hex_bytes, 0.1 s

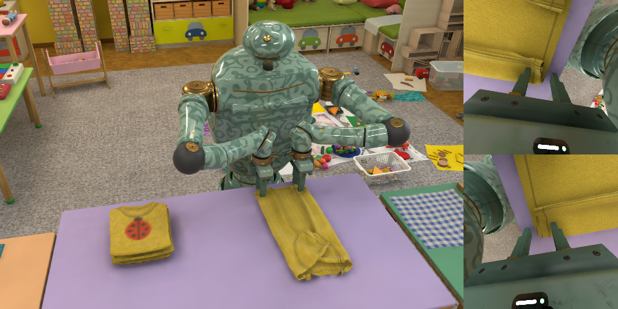R 95 926 1173, 0 100 1, 23 1 -97, 40. L 231 926 1203, 0 100 0, -24 0 97, 40. Base. Camera 1683, 0 55 83, 100 1 0

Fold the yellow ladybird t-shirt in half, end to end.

7FF81A8027D47FF801A317FA7E380282D8027FFA2B800800800
